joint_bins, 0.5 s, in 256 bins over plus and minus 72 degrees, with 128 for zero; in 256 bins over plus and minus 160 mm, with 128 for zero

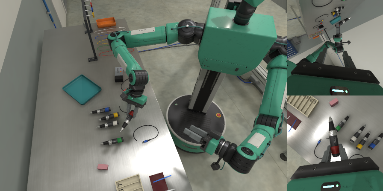R joints 59 72 -55 118 -115 84 51, 566 -410 152, 41 -7 -91, -16 -99 1, 25. L joints 56 1 -33 70 107 -84 82, 621 -125 260, -38 -91 -17, 70 -40 60, 52. Torso joints 638. Camera 999 -200 936, -57 -19 -80, -31 95 0

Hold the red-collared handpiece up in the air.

132 133 134 134 147 124 93 1 134 111 131 96 134 115 79 121 128
